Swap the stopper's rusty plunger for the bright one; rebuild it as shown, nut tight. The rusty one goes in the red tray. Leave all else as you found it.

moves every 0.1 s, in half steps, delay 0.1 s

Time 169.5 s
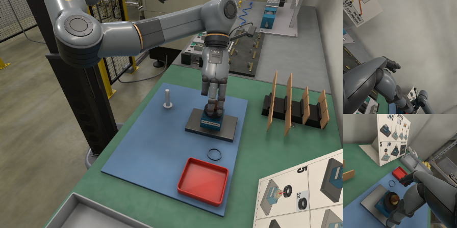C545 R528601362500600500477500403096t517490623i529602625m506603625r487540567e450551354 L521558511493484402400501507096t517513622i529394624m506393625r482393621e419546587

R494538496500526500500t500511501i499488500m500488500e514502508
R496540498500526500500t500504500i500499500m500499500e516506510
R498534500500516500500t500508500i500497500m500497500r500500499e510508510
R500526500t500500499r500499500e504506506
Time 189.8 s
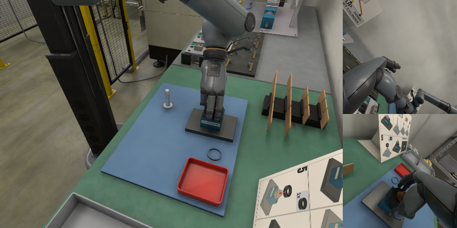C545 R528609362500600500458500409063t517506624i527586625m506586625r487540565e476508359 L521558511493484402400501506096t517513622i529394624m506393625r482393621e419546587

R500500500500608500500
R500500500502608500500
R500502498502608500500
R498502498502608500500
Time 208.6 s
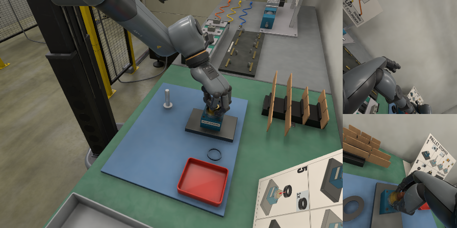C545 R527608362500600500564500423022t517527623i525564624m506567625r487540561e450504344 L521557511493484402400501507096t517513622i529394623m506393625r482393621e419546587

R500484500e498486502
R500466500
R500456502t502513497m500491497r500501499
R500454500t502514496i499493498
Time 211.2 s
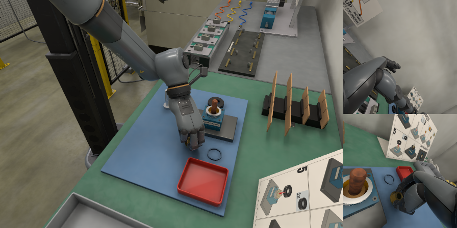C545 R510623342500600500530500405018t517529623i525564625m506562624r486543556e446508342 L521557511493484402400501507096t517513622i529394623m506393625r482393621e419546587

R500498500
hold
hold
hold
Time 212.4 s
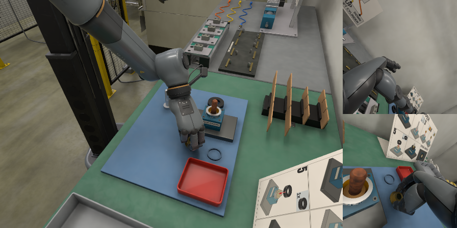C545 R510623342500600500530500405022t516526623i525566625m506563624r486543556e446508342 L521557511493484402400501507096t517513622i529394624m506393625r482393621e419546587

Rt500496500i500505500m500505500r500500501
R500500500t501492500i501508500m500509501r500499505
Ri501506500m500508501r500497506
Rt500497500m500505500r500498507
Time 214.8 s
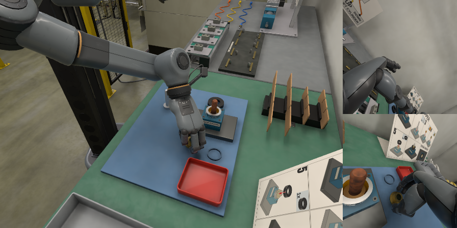C545 R510623343500600500530500405038t517519623i526574625m506574624r487540566e424536341 L521557511493484402400501507096t517513622i529394623m506393625r482393621e419546587

Re466562522
Re466566528
Re468568534
R500502500e472570540
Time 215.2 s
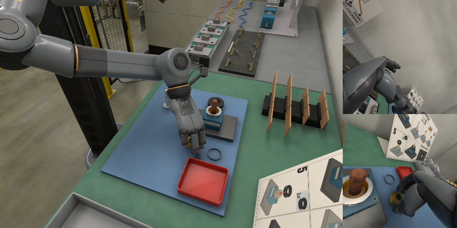C545 R510623343500600500530501405038t517519623i526574625m506574624r487540566e417550347 L521557511493484402400501507096t517513622i529394624m506393625r482393621e419546587

R498492500500500498500e474554534
R498468500500500494500e478518514
R496442502504500482500
R494420502512502462500
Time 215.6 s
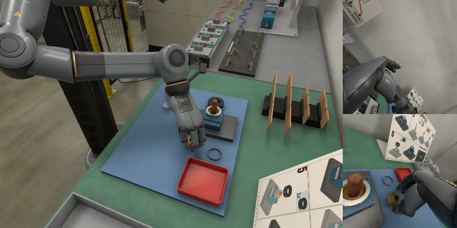C545 R510616343506600502530500405038t517519623i526574625m506574624r487540566e410555351 L521558511493484402400501507096t517513622i529394624m506393625r482393621e419546587

R494412510517502446500
R496412520519502438500
R502432534517502440500
R511464550515502448500e443538557
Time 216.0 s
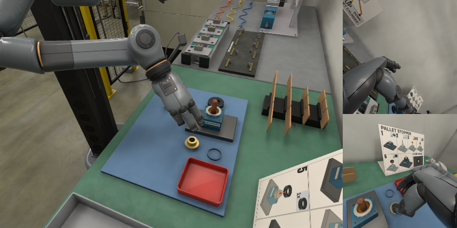C545 R510598347547587514529500404038t517519623i526574625m506574624r487540566e391554357 L521557511493484402400501507096t517513622i529394624m506393625r482393621e419546587

R517494556514502458500e465546560
R514516548510502468500e479546556
R508522532506500480500e488534542
R504512516
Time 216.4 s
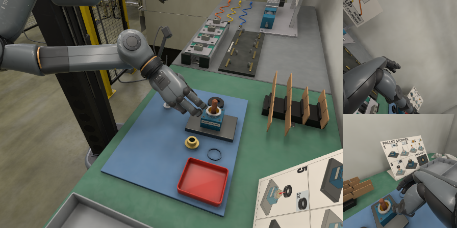C545 R514598357566573519528500404038t517519623i526574625m506574624r487540566e385563368 L521558511493484402400501507096t517513622i529394624m506393625r482393621e419546587

hold
hold
hold
R518512508t500505500i500495500m500495500
R534522514
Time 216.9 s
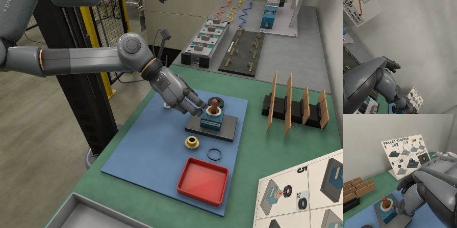C545 R514599358567572519528500404038t517520623i526574625m506574624r487540566e387565369 L521557511493484402400501507096t517513622i529394624m506393625r482393621e419546587

R546524516t500501500i500498500m500500501
R548522516t500505499i500496499m500498499
R538518512t500501500i500499500m500499500e540518502
R526512510t500502500i500497500m500497500e528510500
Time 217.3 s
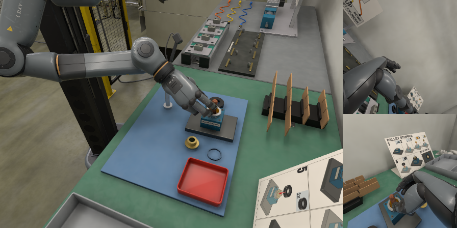C545 R524604361567572519528500404028t517525623i525569624m506570624r487540566e396571370 L521558511493484402400501506096t517513622i529394624m506393625r482393621e419546587

R514506506t500507499i500496499m500496499r500500498
Rt500499500i500501500m500501500r500500501
Rm500501500r500500501
Rt500496501m500502501
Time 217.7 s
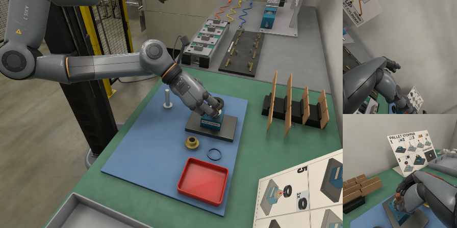C545 R527605362567572519528500404024t517527623i525567624m506568624r487540566e398572370 L521557511493484402400501507096t517513622i529394624m506393625r482393621e419546587

Rt500501501i500497500m500498500
Rt500504500i500495500m500495500
Rt500505500i500495500m500495500
Rt500505500i500495500m500495500
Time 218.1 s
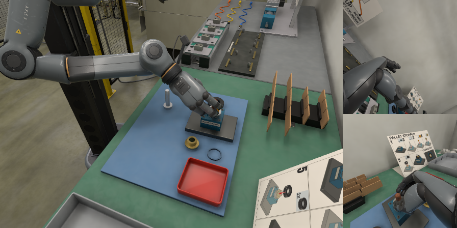C545 R527605362567572519528500404020t517528623i525564625m506565625r487540567e398571370 L521557511493484402400501507096t517513622i529394624m506393625r482393621e419546587

Rt500504500i499495500m500495500
Rt500504500i499495500m500495500
Rt500500499i500498500m500498500
Rt500505499i500498499m500499499r500500499
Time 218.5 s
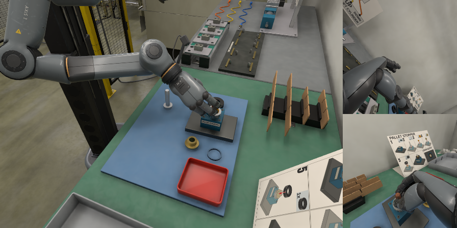C545 R527605362567572519528500404012t517531624i525560625m506560625r487540567e398571370 L521557511493484402400501507096t517513622i529394623m506393625r482393621e419546587

Rt501511497i500495498m500497498r500500497
Rt502517495i499493497m500494497
Rr500500497
Rt502515495i499491497m500493497r500500497
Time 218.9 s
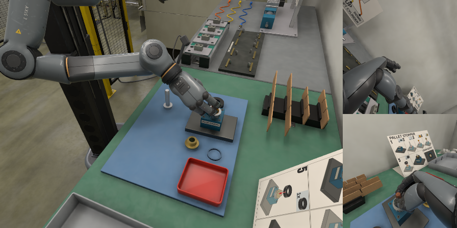C545 R527605362567572519528500404009t517534623i525559624m506559624r487540564e398571370 L521557511493484402400501507096t517513622i529394624m506393625r482393621e419546587

Rr500500497
Rr500500497
Rr500500497
R500496500
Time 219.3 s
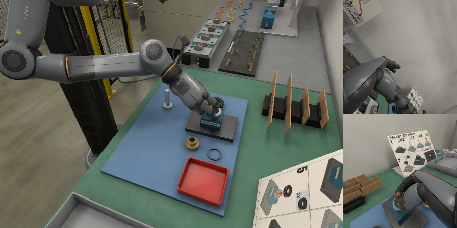C545 R527605362567572519528500404009t517534623i525559624m506559624r487540560e398571370 L521557511493484402400501507096t517513622i529394624m506393625r482393621e419546587

R498484498r500501498
R498468498
R500460500
R500456500r500501499e502488484
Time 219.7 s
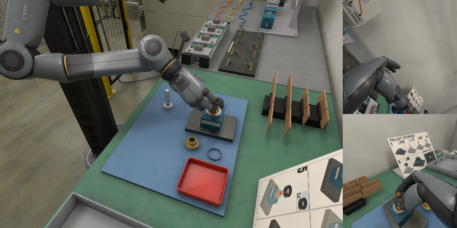C545 R527600362567572519528500404009t517534623i525559624m506559624r487541558e398570369 L521557511493484402400501507096t517513622i529394624m506393625r482393621e419546587

R498458494500502500500e500486482
R494462480500504500500
R488474454500506500500
R479484428500510500500
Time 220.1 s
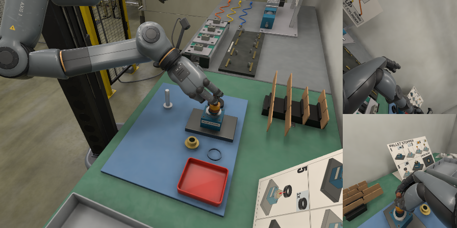C545 R525592356567572517525500403009t517534623i525559624m506559624r487542557e397567366 L521558511493484402400501507096t517513622i529394624m506393625r482393621e419546587

R475494412500514500500e480484490
R473498406500518500500e484484492
R473498404500520500500e490488494
R473498404500522500500e494492496
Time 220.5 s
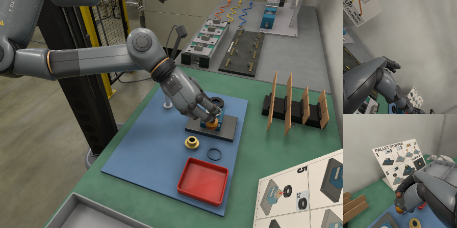C545 R520591336569572509513500401009t517534623i525559624m506559624r487542557e394564364 L521557511493484402400501507096t517513622i529394624m506393625r482393621e419546587

R473502406500522500500e498496496
R475504408500520498500e502498496
R479522422498518498500e506506502
R483544440498516500500
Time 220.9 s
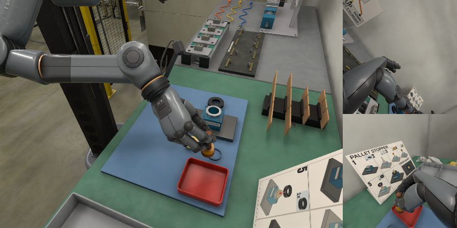C545 R515594316570572499498500400009t517534623i525559624m506559624r487542557e394564363 L521557511493484402400501507096t517513622i529394624m506393625r482393621e419546587

R490562464500512500500
R494568482500510500500
R498556494e514522520
R500540500e508512510
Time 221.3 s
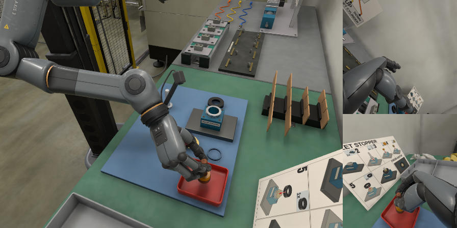C545 R513607311569572494492500400009t517534623i525559624m506559624r487542557e397569368 L521558511493484402400501507096t517513622i529394623m506393625r482393621e419546587

R498518502500502500500
hold
hold
R500498500
R500500500
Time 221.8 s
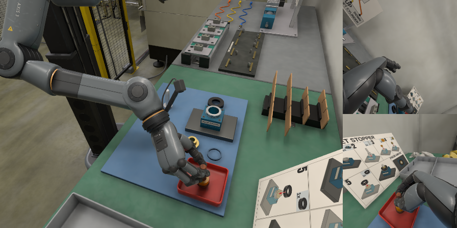C545 R513610311569572494491500400009t517534623i525559624m506559624r487542557e398570368 L521557511493484402400501507096t517513622i529394624m506393625r482393621e419546587

R500504500
R500508500
R500510500
R498510500
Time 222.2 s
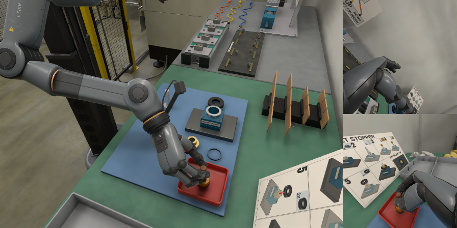C545 R513611311569572494491500400009t517534623i525559624m506559624r487542557e398571369 L521557511493484402400501507096t517513622i529394624m506393625r482393621e419546587

R498510502
R498498500
hold
hold
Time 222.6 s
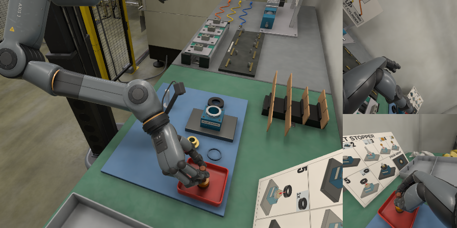C545 R513611311569572494491500400008t517534623i525559624m506559623r487542557e398571369 L521558511493484402400501507096t517513622i529394624m506393625r482393621e419546587

hold
R500498502
hold
Rt501508498i500495499m500497499
